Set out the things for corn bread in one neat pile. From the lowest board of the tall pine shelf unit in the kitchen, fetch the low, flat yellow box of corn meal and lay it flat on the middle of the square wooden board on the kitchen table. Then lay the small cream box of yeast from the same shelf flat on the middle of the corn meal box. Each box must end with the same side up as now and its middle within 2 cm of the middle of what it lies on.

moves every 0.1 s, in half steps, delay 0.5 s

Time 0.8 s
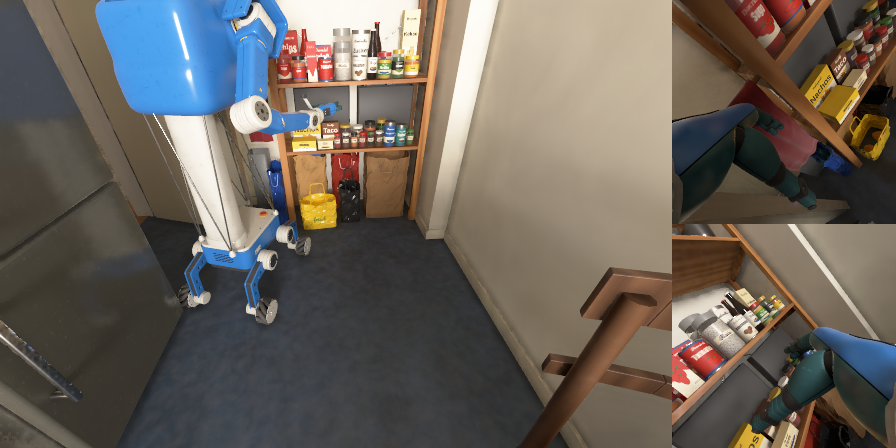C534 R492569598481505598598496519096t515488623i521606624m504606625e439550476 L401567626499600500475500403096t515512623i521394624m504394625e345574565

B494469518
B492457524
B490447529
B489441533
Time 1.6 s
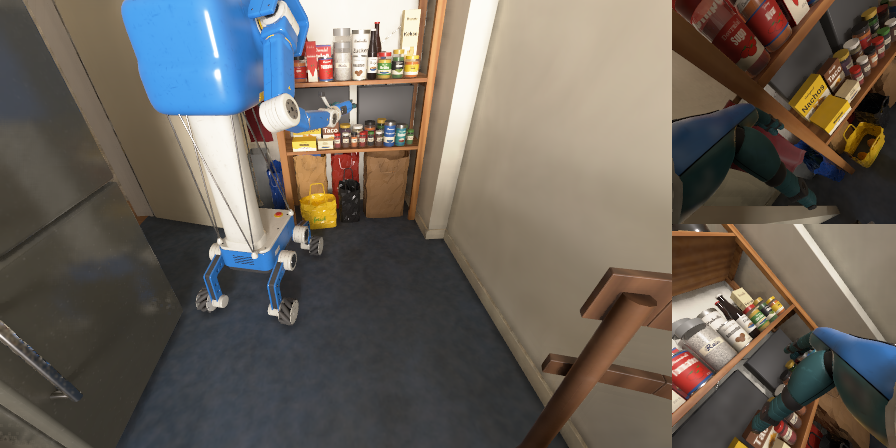C534 R508568599474506596596495526096t515488623i521606624m504606625e466550474 L415567620500600500482500402096t515512623i521394624m504394625e366574555

B489441535
B490445532
B491453527
B493463522
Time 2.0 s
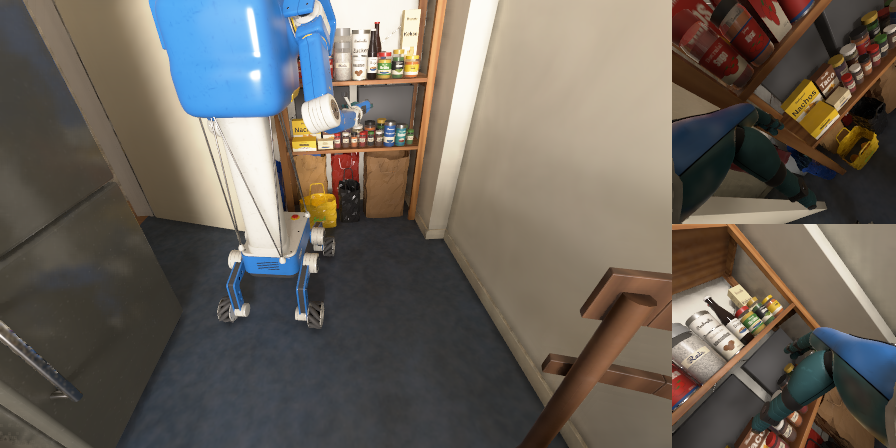C534 R524568600465506594594495535096t515488623i521606624m504606625e489550472 L429567612500600500491500400096t515512623i521394624m504394625e382574545

B495474516
B497486508
hold
hold
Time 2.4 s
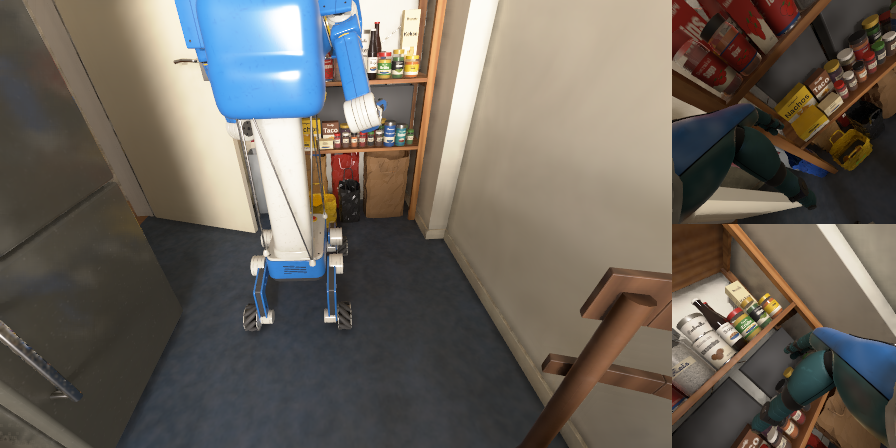C534 R542569603455505589589496545096t515488623i521606624m504606625e524550472 L446567605499600500502500400096t515512623i521394624m504394625e409574531

hold
hold
hold
R500502503500498497500 L504506507501500499500e490502504
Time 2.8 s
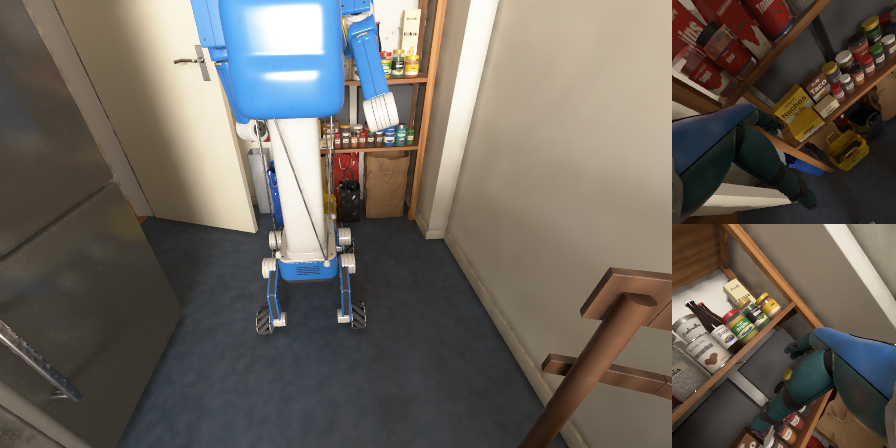C534 R546569604452505588588496548096t515488623i521606624m504606625e532550473 L451567603499600500505500400096t515512623i521394624m504394625e416574528

R494504508497496494500 L500516520503500497500e473502507
R486510517495490486500 L498536538507500493500e456504509
R478516524490486479500 L498552555510502490500e439502512
R474522531489482472500 L500568572513502487500e416500526
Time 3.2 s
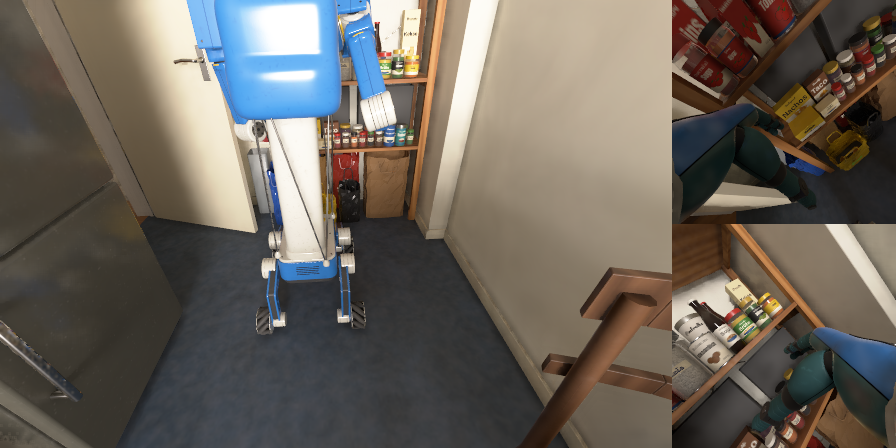C534 R545569604453506588588495548096t515488623i521606624m504606625e532550473 L449567603500600500505500400096t515512623i521394624m504394625e416574528

R471524536488480470500 L502574582516502485500e399492542
R470524541488480467500 L501580588516502482500e409488541
R468526539488480467500 L500582586516504482500e442490526
R468526539488478467500 L500582589517504483500e473494515
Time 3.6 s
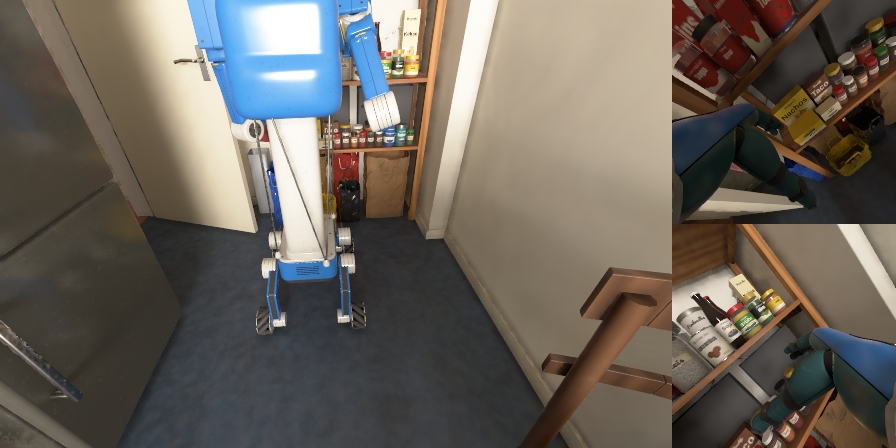C534 R544570607449510586585491551096t515488623i521606624m504606625e534550474 L450571608503600503505503400096t515512623i521394624m504394625e412574530

R468526539488478467500 L500580586517502483500e490496515
R468524539486478469500 L502572579516502485500
R468526539485478467500 L502564568514502486500
R465526539486478466500 L502548551510502490500
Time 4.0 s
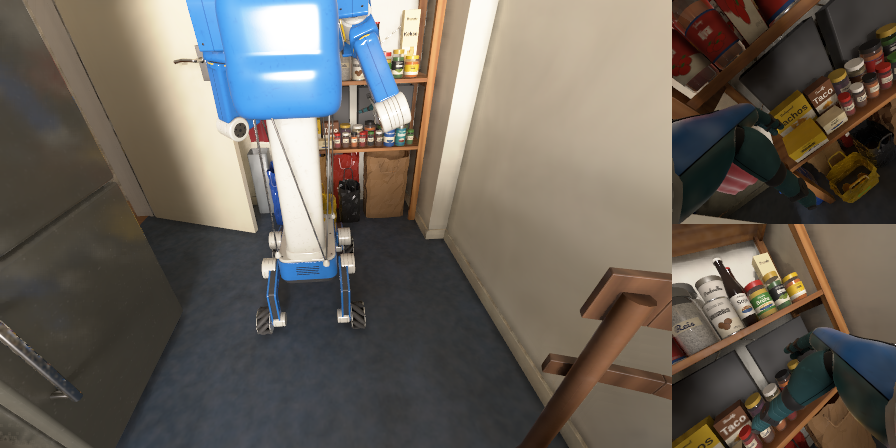C534 R538576613443528577575480563096t515488623i521606624m504606625e543552480 L451586625512599512504511401096t515512623i521394624m504394625e395573536

R467526538488478467500 L501528533507500493500
R467524538488480467500 L500512514
R468524539488480467500
R465524539488478467500
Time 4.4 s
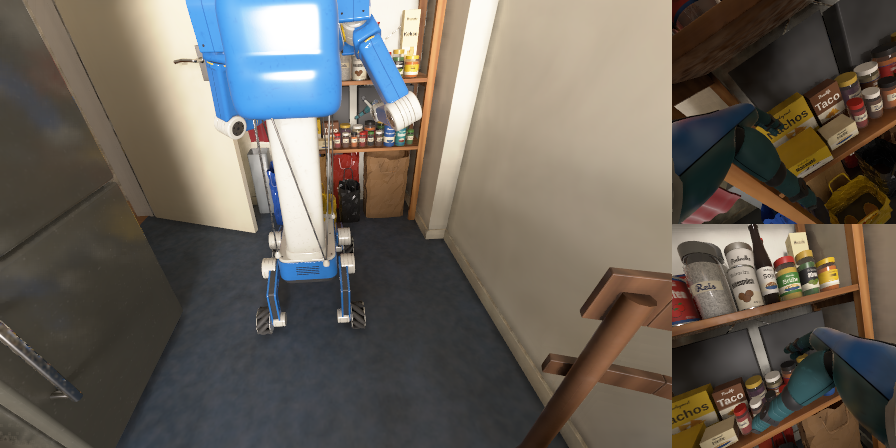C534 R531583622440549564558471576096t515488623i521606624m504606625e556554492 L452603643522595522504521402096t515512623i521394624m504394625e392572541

R465526539488478467500
R465526539488478467500
R465526539486478466500
R465526539486478466500
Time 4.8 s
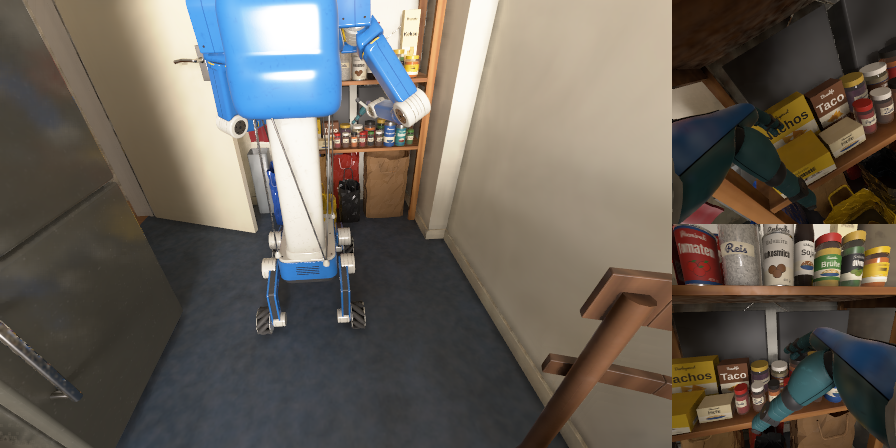C534 R526589628444564552542467585096t515488623i521606624m504606625e563554502 L452607647525594524504524403096t515512623i521394624m504394625e393572543

R465526539488480467500
R467524535488482470500
R473520529489484474500
R478512521493486482500
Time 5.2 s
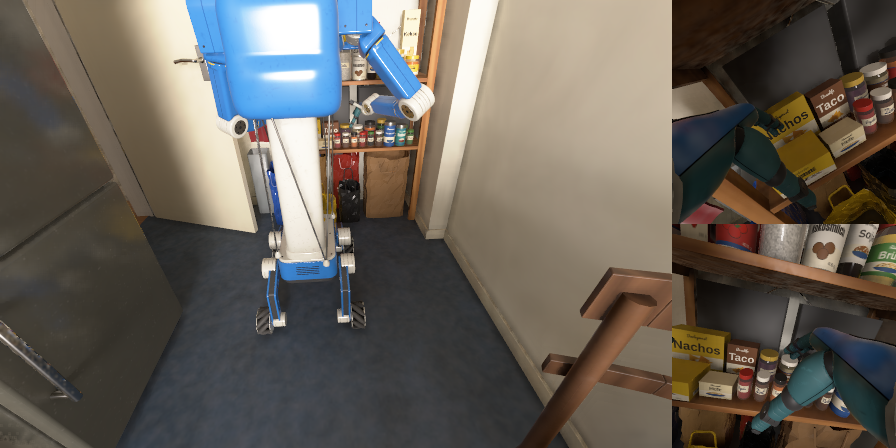C534 R519596636455581537519468593096t515488623i521606624m504606625e573552522 L452607647525594524505524403096t515512623i521394624m504394625e393572543

R486506514495492489500
R493502504497496494500
hold
hold
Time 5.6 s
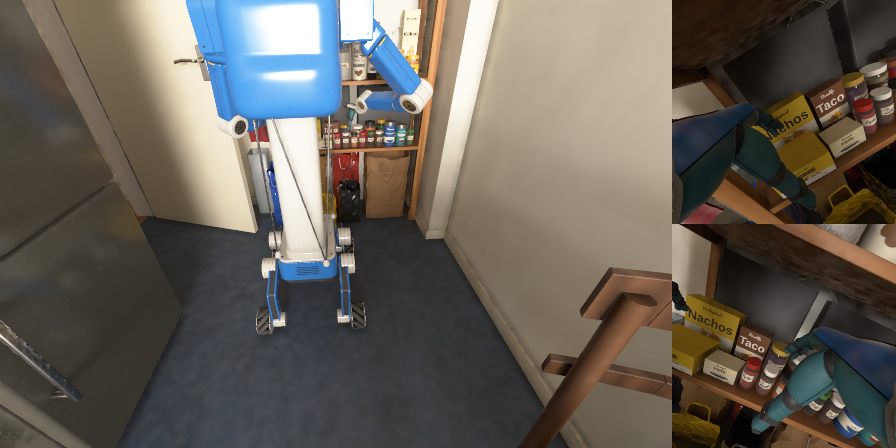C534 R514602643468591526501473596096t515488623i521606624m504606625e575550539 L452607647525594524505524403096t515512623i521394624m504394625e393572543

hold
hold
hold
hold
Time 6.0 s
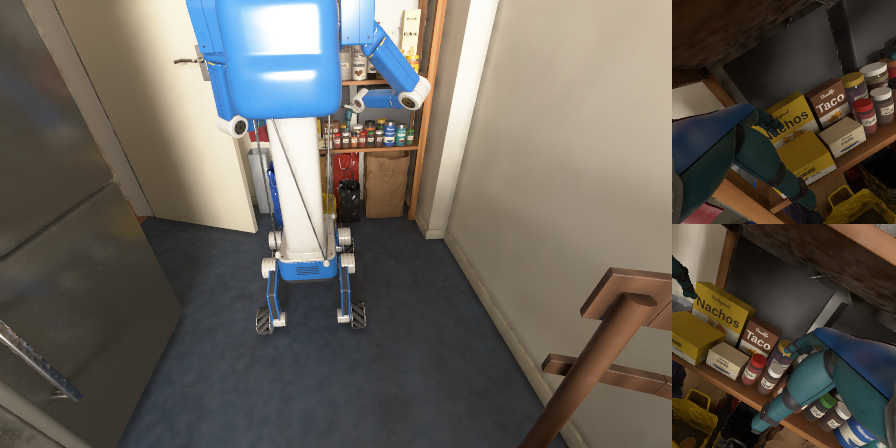C534 R512603645473594522496476597096t515488623i521606624m504606625e575549544 L452607647525594524504524403096t515512623i521394624m504394625e393572543

hold
hold
R496494499 L499496499
R494494497 L499494499
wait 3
L497504506
L496512513
L495524527501502499500e494492528
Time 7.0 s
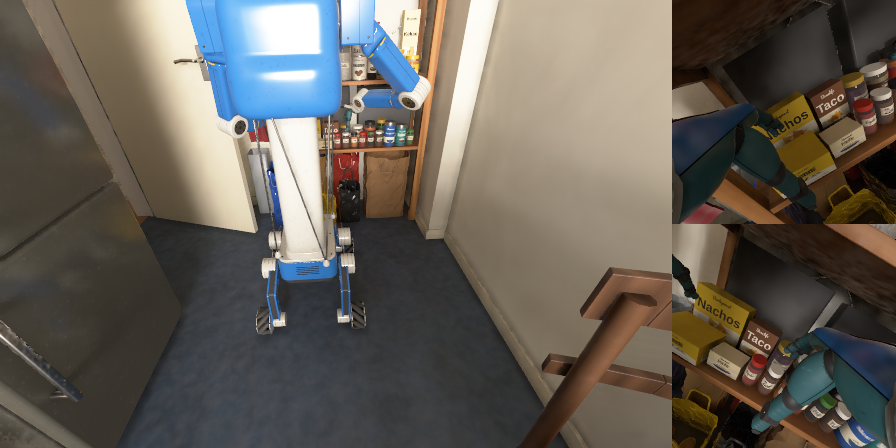C534 R512603645472593522496476597096t515488623i521606624m504606625e575549544 L452607647525594524504524403096t515512623i521394624m504394625e393572543

L494536540e489488544
L489548552e489482558
L489556558500502500500
L491556556
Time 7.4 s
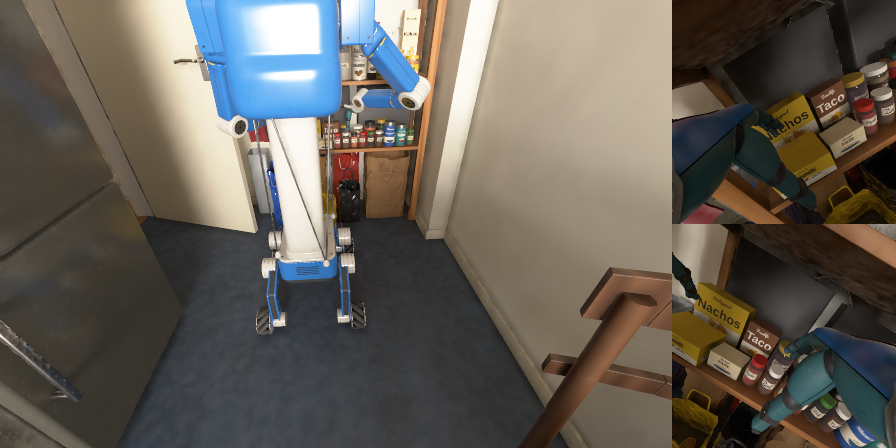C534 R512603645472593522496476597096t515488623i521606624m504606625e575549544 L452608648525594524504524403096t515512623i521394624m504394625e393572544

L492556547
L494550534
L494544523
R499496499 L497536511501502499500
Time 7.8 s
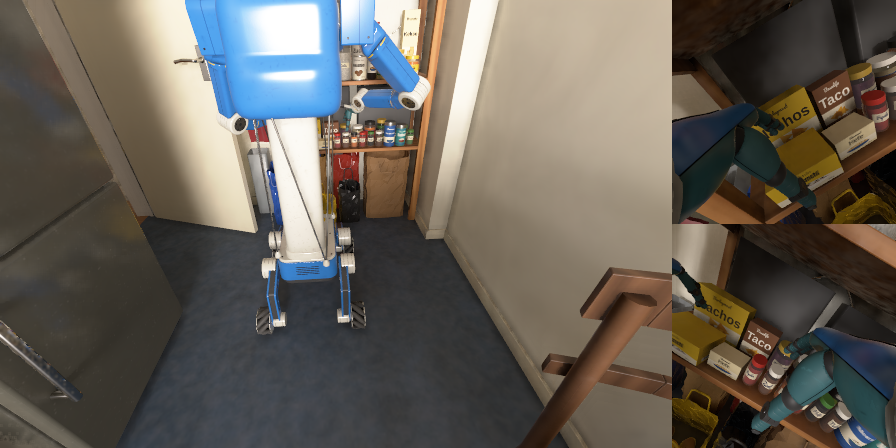C534 R512603645472593522496476597096t515488623i521606624m504606625e575549544 L451617658526594524503524403096t515512623i521394624m504394625e392569553

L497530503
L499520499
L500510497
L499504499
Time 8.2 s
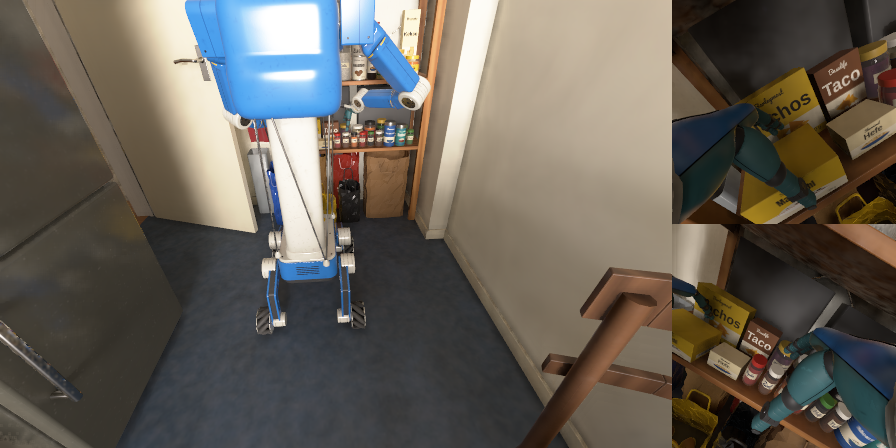C534 R512603645472593522496476597096t515488623i521606624m504606625e575549544 L450626665526594524503524403096t515512623i521394624m504394625e396567559

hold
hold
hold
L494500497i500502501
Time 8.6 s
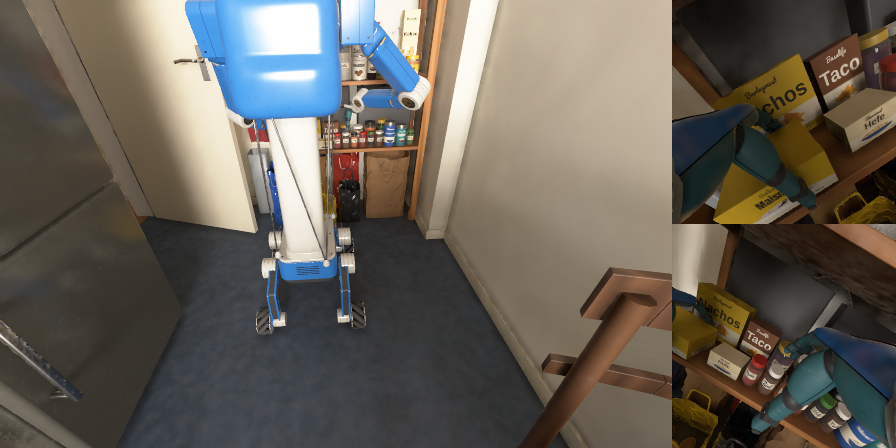C534 R512603645472593522496476597096t515488623i521606624m504606625e575549544 L450632666527593524502525403096t515512623i521394624m504394625e399566561

L490500498
L480502497499498501500
L475502497
L470502495
L470502495499498499500i499503501
L475504497i498504501
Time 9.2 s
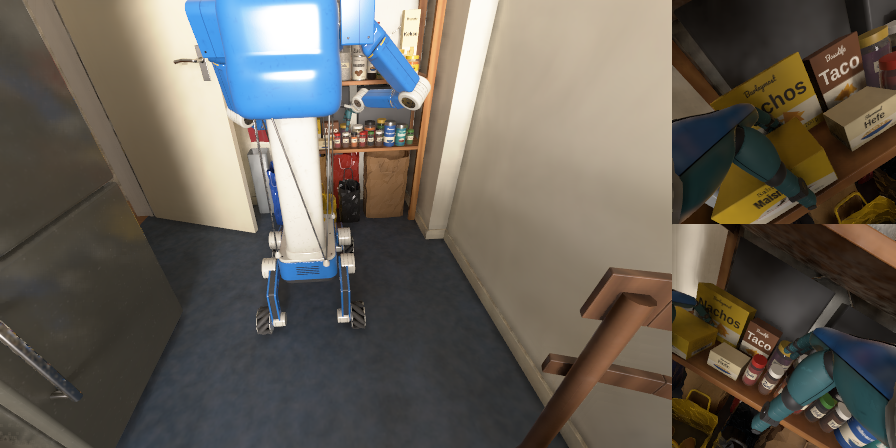C534 R512603645472593522496476597096t515488623i521606624m504606625e575549544 L449632666527593524502525403096t515512623i522393624m504394625e399566561

L480504497
hold
hold
hold
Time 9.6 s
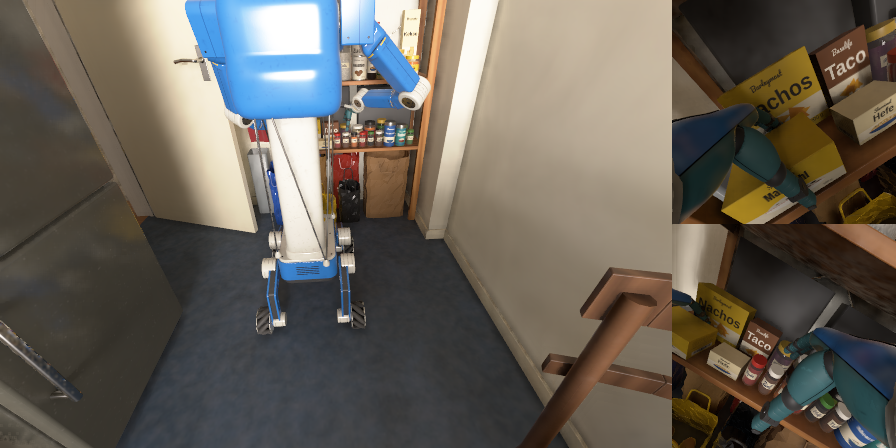C534 R512603645472593522496476597096t515488623i521606624m504606625e575549544 L445633666526594524503525403096t515512623i522392624m504394625e396566561

Rt500511501i500489501m500488500 Lt500496501i499507502m500505500
Li499506502
Rt500507501i500488501m500488500 Lt500495501m500505500
Rt500505500i500496500m500495500 Lt500493500m500505500
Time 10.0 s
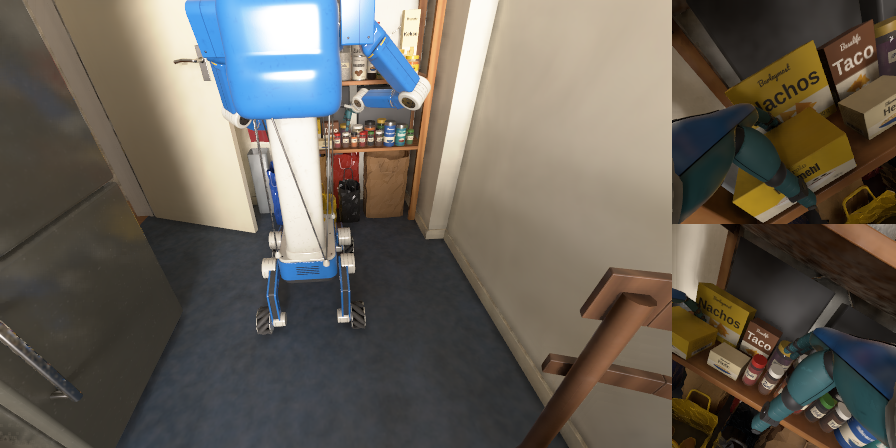C534 R512603645472593522496476597096t515488623i521606624m504606625e575549544 L442633666526593524503524403096t515512623i522393624m504394625e394566560

Rt500504500m500499500 Lt500494500m500505500
Rt500513501i500495501m500498500 Lt500499500m500505500
Rt500503500i500499500 Lt500493501i499508502m500502500
Rt500509501i500493500m500495500 Lt500480502i499516503m500505500
Rt500496499i500502499m500499500 Lt501467501i499523504m500509500
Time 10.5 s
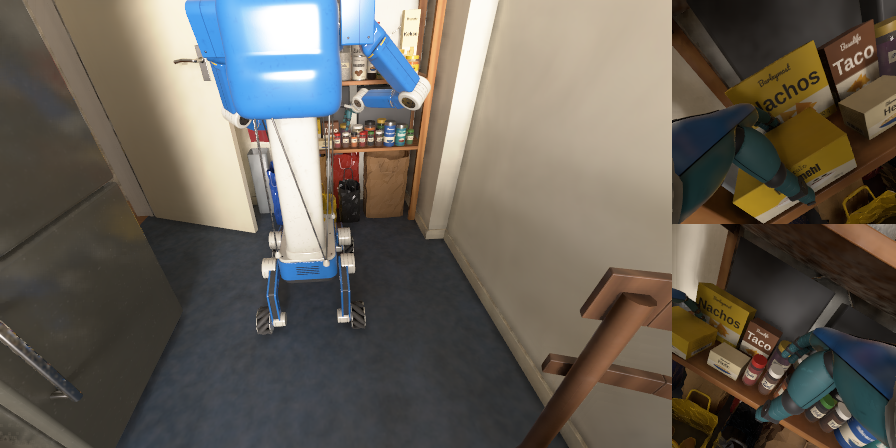C534 R512603645472593522496476597082t515498624i521594626m504595625e575549544 L442633666526593524503524403096t515508624i522394624m504399625e394566560

Rm500501500 Lt501463500i499525504m500512500
hold
hold
hold
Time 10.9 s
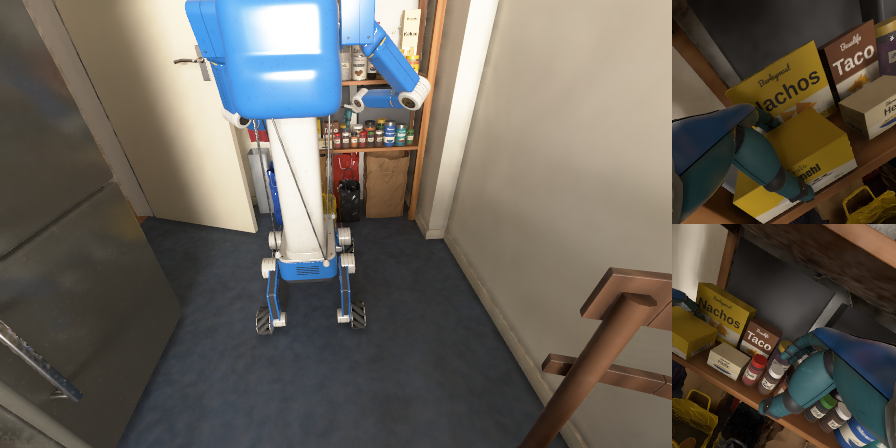C534 R512603645472593522496476597070t515506625i521590626m504592625e575549544 L442633666526593524503524403092t516506624i522395624m504402625e394566560

hold
hold
hold
hold
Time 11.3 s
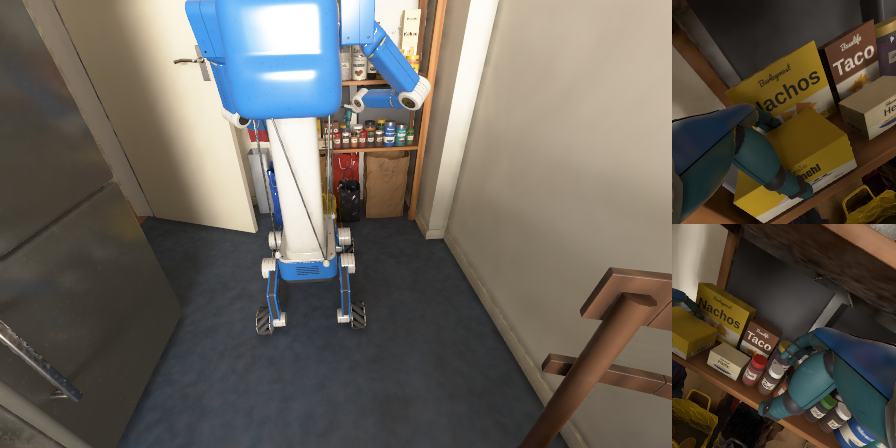C534 R512603645472593522496476597073t515503624i521591625m504591625e575549544 L442633666526594524503524403089t516504624i522398625m504403625e394566561

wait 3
L499502496
L499500496
L500494494
L502484490
L505470479
L510454462e478510463
L512446438e473516443
L514448411e474520422
L513454396t503464499i498522503e477520408
L516458387e483516402
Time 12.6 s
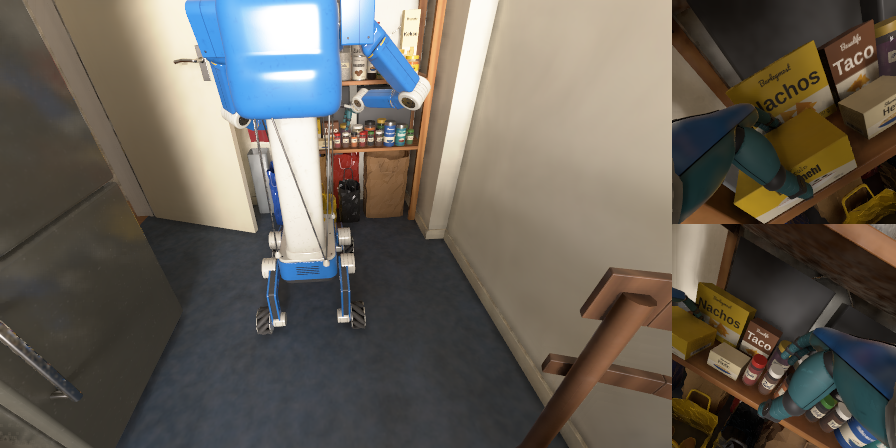C534 R512603645472594522496476597075t515502624i521592625m504592625e575549544 L442632664526594523504523403089t515504624i522398625m504403625e393567558

L507456390e480510405
L496450401500500500500e474502416
R494498500 L476438423e461494434
R484502504 L456426446e446484455
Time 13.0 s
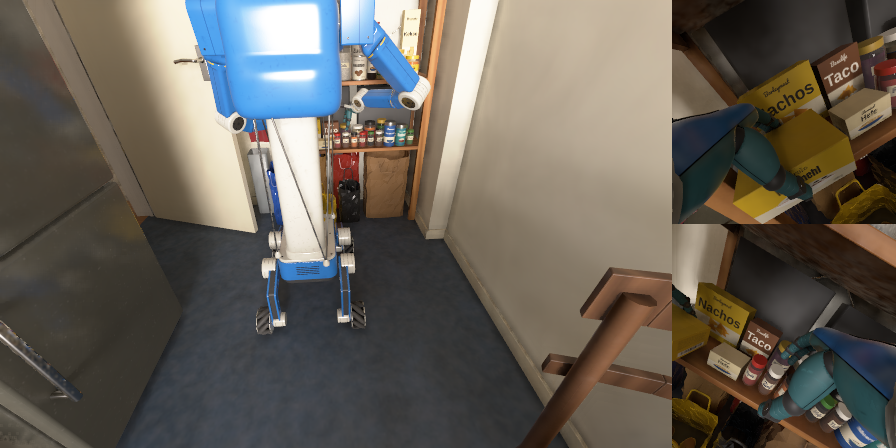C534 R512603645472593522496476597075t515502624i521592625m504592625e575549544 L444625654526594524504524403089t514504624i522398625m504403625e389569549

R464512509 L438414465e433476474
R442524517e456532529 L425406478e424468485
R422534526 L420402483500498500500e420462492
R405540531 L415400485
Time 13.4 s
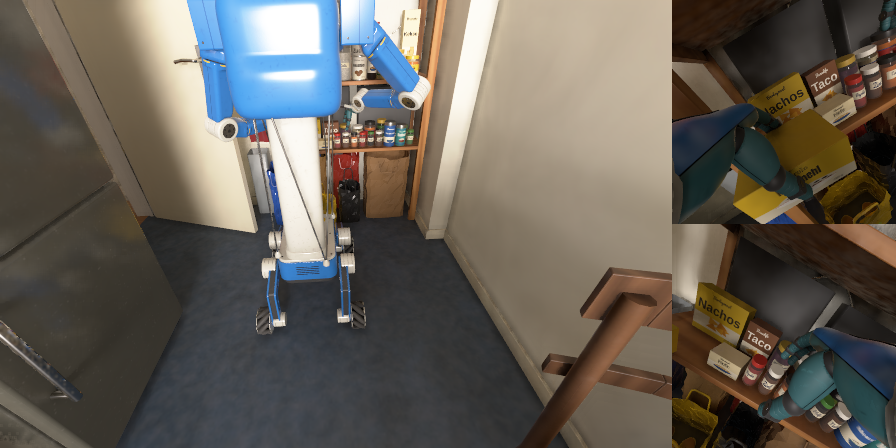C534 R512603645472593522496476597075t515502624i521592625m504592625e575549544 L445616632526594524504524403089t515505624i521399625m504403625e383571527

R400542532 L418402485
R406538530 L417400483
R425530523 L422404483
R447520515 L430412485
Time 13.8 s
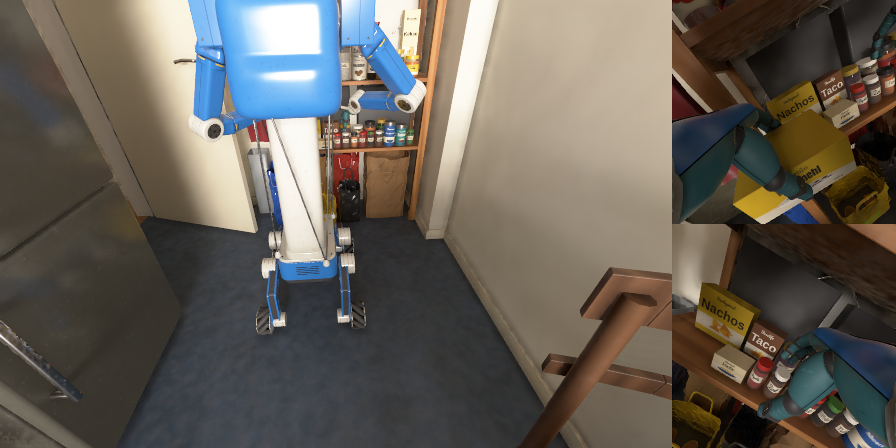C534 R504607647472594522496476597075t515502624i521592625m504592625e567555549 L433600625526594524504524403088t515505624i521399625m504404625e369566522

R472510508 L445430489
R489502503 L462450492
L480470494i499520503
R501498499500500500500 L492484497e487488501
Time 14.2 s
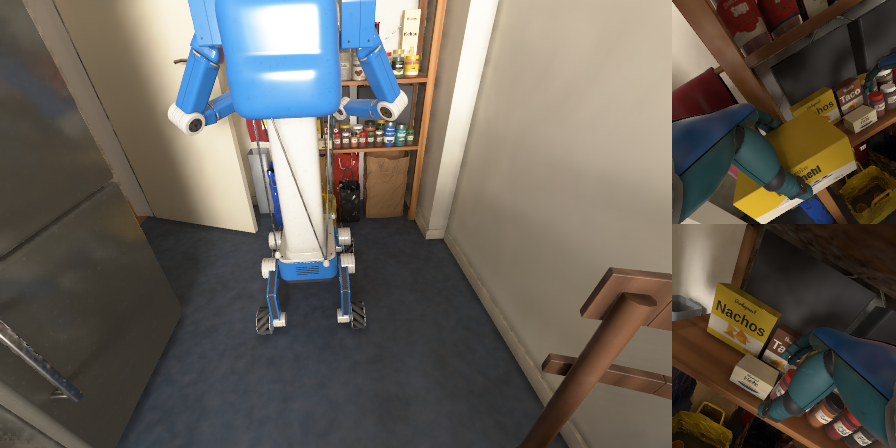C534 R486615654472594522496476597075t515502624i521592625m504592625e551563555 L418583622525594524505524403088t515505624i521399625m503404625e355556520

Le494494503
hold
hold
hold
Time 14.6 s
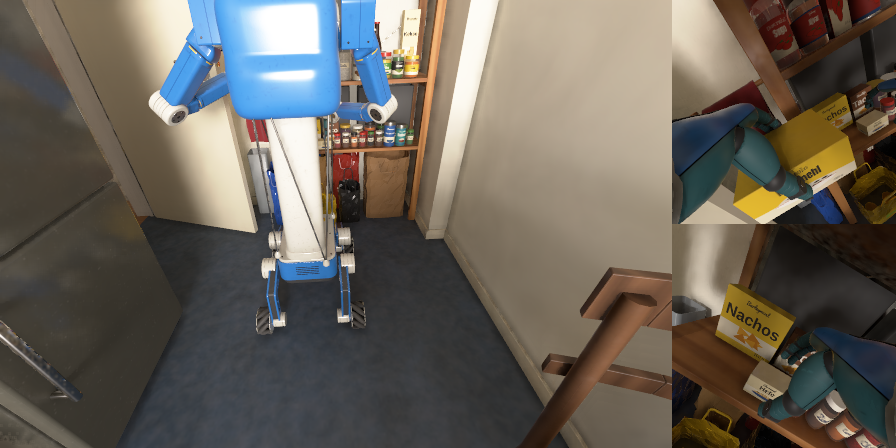C534 R481617656473594522496476597075t515502624i521592625m504592625e547565557 L408571620526594524505524403088t515505624i521399625m503404625e347549519

R503496497
R506496497 L504492496
hold
hold
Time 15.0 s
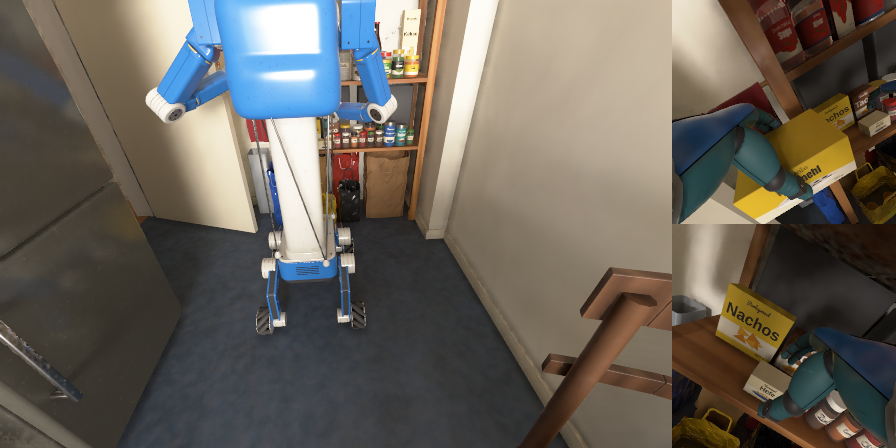C534 R481617656473594522496476597075t515502624i521592625m504592625e547564557 L407571620525594524505524403089t515505624i521399625m503404625e346548519

hold
R501504507
R501512516
R501526533
R502538542
R502548548500502500500
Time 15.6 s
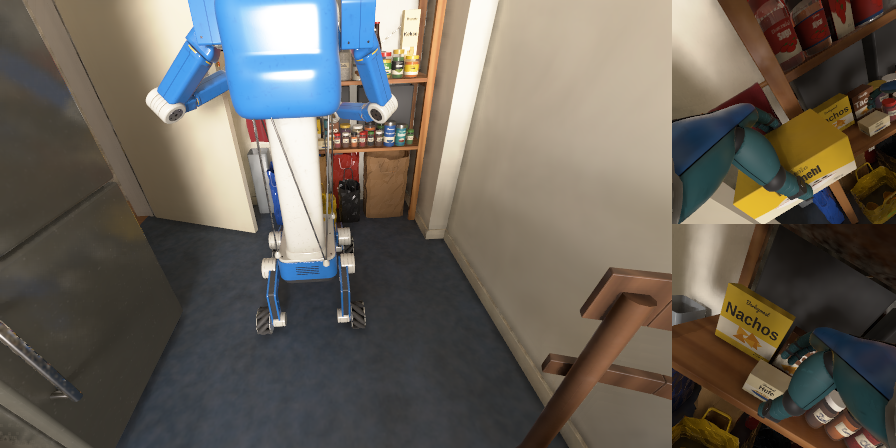C534 R481617656473594522496476597075t515502624i521592625m504592625e548564557 L407571620525594524505524403089t515505624i521399625m503404625e346548519

R501552541
R501550527
R503542514
R501530504
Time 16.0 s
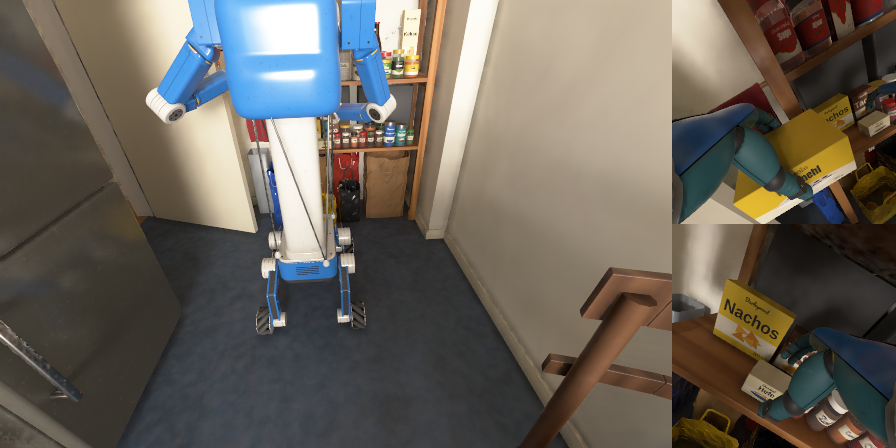C534 R481620659473594522496476597075t515502624i521592625m504592625e546564559 L407570620525594524505524403089t515505624i521399625m503404625e346548519

R501518501
hold
hold
hold
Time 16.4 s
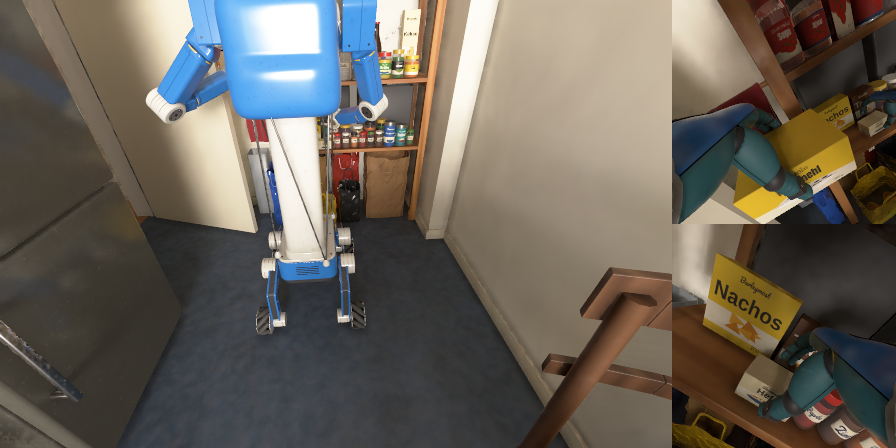C534 R481631667473594522496476597075t515502624i521592625m504592625e537564567 L407571620525594524505524403089t515505624i521399625m503404625e346548519

Rt500507500i500494500m500494500
Rt500514500i500488500m500488500
Ri500488500m500488500
Rt500512500i500488500m500488500 Lt502462499i499519503m501510500
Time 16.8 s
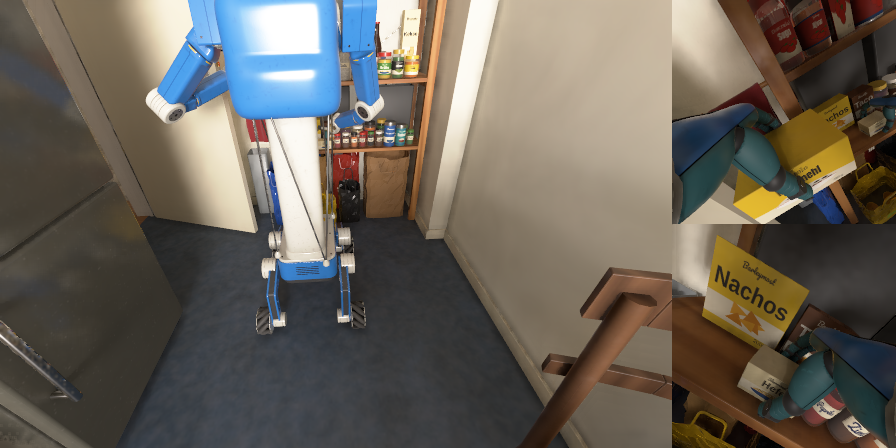C534 R481635668473594522496476597075t515502624i521592625m504592625e535564567 L407571620525594524505524403089t515505624i521399625m503404625e346548519

Rt500499500i500499500m500499500
Rt501507499i500495499m500498499
Rt501520496i500488498m500496498
Rt502531492i499480496m500490497
Rt502529493m500491498
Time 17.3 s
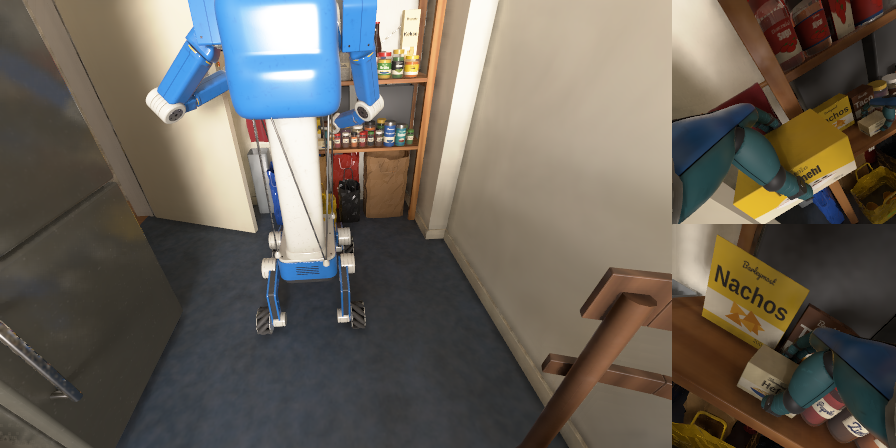C534 R481635668473594522496476597052t515514624i521580625m504581625e535564567 L407571620525594524505524403089t515505624i521399625m503404625e346548519

R501490496t503530493i499478496m500488498
R502480490
R502466479t503531492e530500485
R503454463t503531492i500480496m500490498
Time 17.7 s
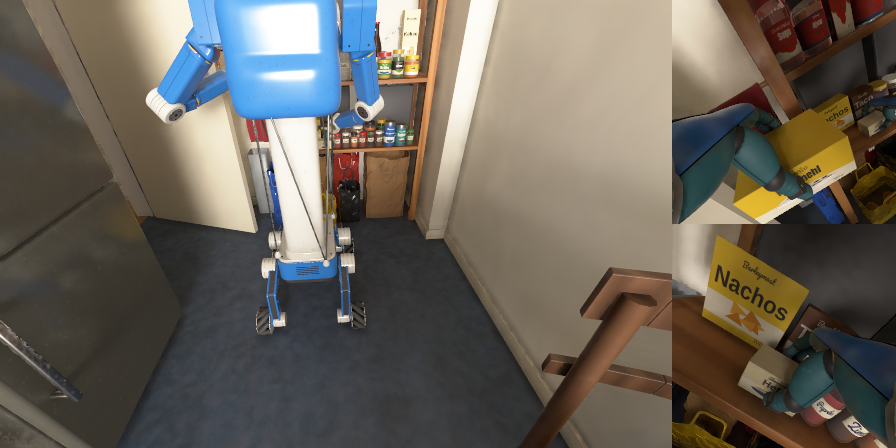C534 R481635668473594522496476597047t515516624i521578625m504578625e535564567 L407571620525594524505524403089t515504624i521399625m504403626e346548519

R504448441t503529493i500482496m500491498
R504450418t503528493m500492498
R506452400t502527493i499483496
R507452393t502526494i499484497
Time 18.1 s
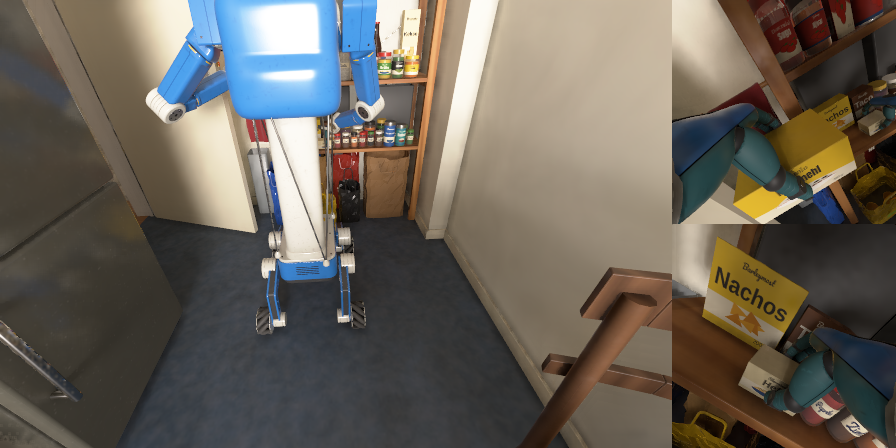C534 R481633667473594522497476597044t515517624i521576625m504576625e537564565 L407571620525594524505524403089t515504624i521399625m504403626e346548519

R511446397e547498416
R517434411
R525418434
R533402451
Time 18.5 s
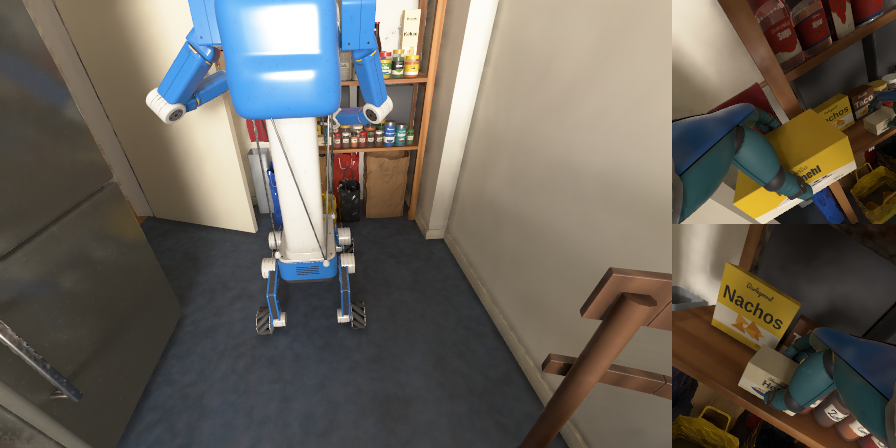C534 R482624655473594522497476597045t515517624i521576625m504576625e546566553 L407571620525594524505524403089t515504624i521399625m504403626e346548519

R539392465t502525494m501493498
R541386474e565456498
R541384477e565452507
R541384477t502526494m500492498
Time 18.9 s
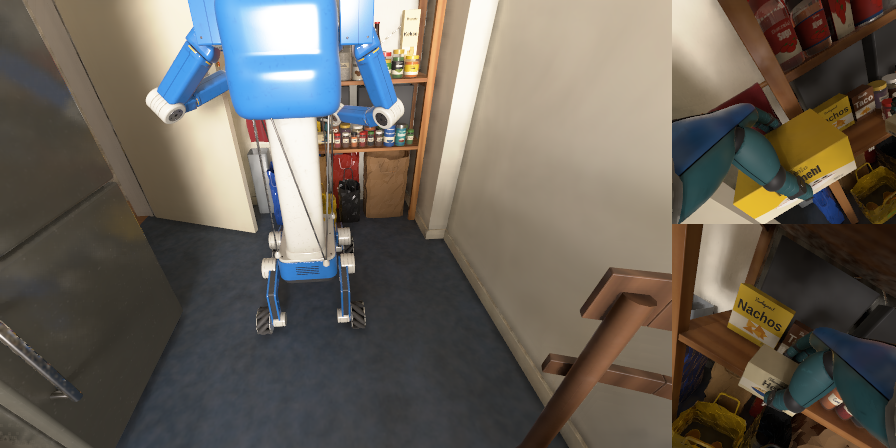C534 R484614637473594522497476597045t515517624i521576625m504576625e555565538 L407570620525594524505524403089t515504624i521399625m504403626e346548519

R539392477500498500500
R533406479 L500494497
R524432485
R516452490
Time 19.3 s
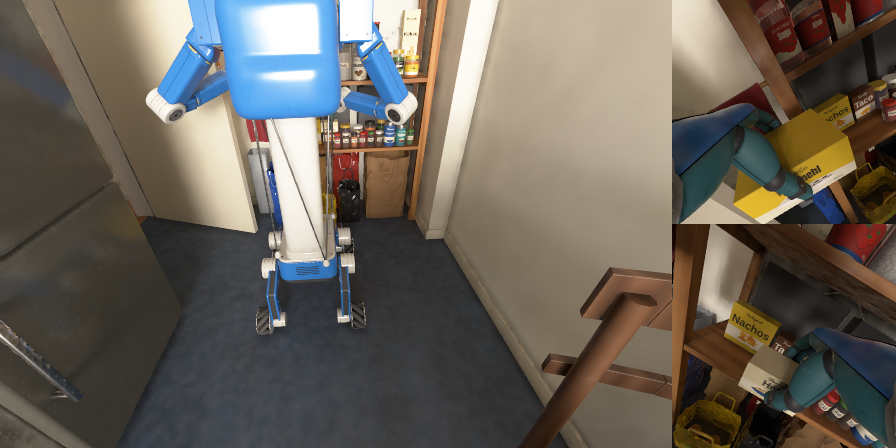C534 R491596630473594522497476597045t515517624i521576625m504577625e564560536 L408570620525594524505524403089t515504624i521399625m504403626e346548519

R509476494
hold
hold
hold
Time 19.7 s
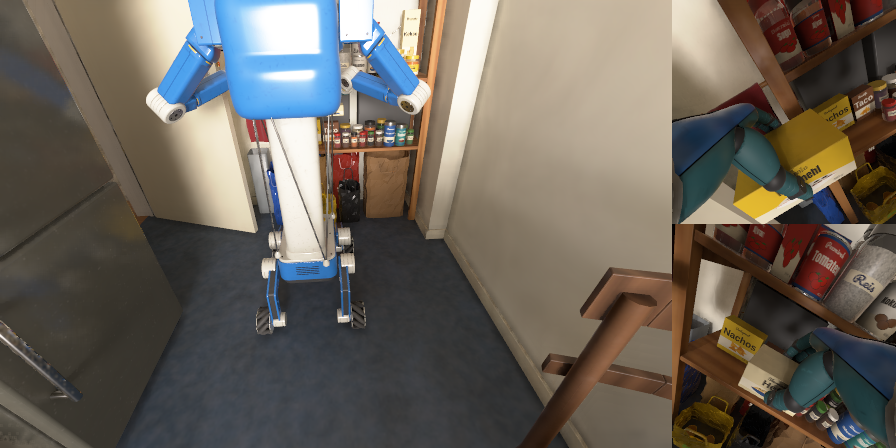C534 R498576626473594522496476597045t515517624i521576625m504577625e574551537 L408571620525594524505524403089t515504624i521399625m504403626e346548519

B499500499
B497499494
B493497487
B489494480
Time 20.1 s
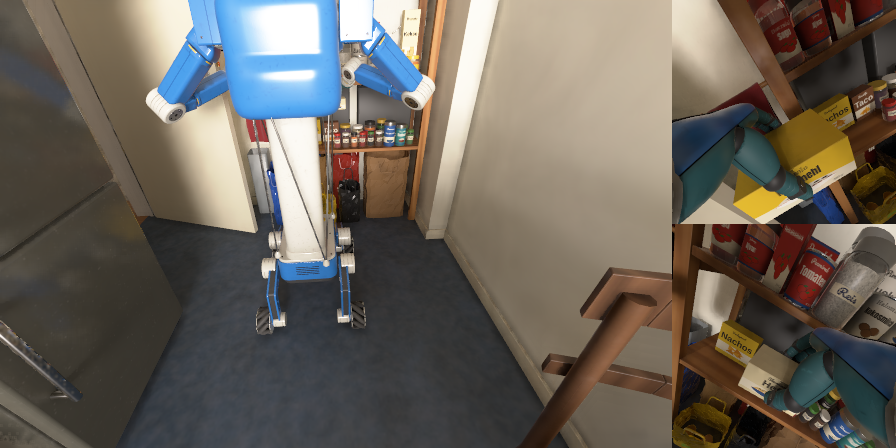C534 R500570625473594522496476597045t515517624i521576625m504577625e577548537 L408571620525594524505524403089t515504624i521399625m504403626e346548519

B485492474
B481491467
B477490460
B473488454
B470487449
